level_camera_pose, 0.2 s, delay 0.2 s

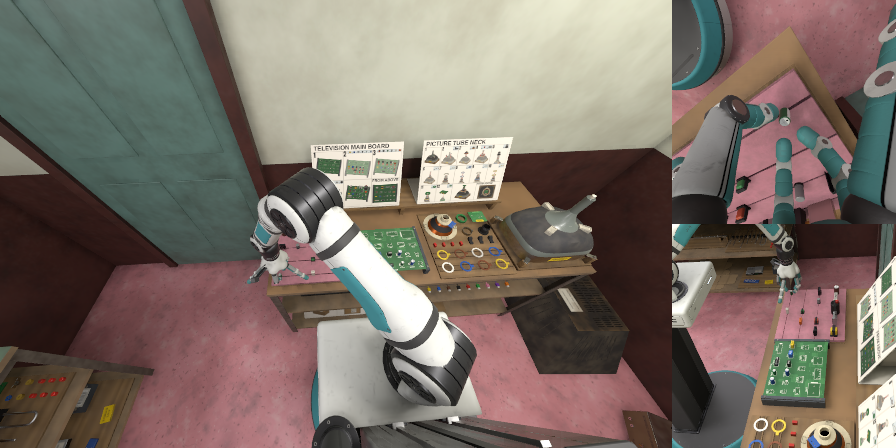R -230 857 404, 0 100 0, -8 0 100, 29, tips 0 -23 147, 113 -36 129, 13 19 147, -14 19 147, -111 -36 131. Base. Camera 909, 0 79 61, 100 0 0
R442714351500600500492500600029t500500500i500500500m500500500r500500500l500500500 B500500500

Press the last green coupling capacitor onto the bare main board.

R442718351500600500492500600018t500507500i499500500m496494500r504495500l498499498
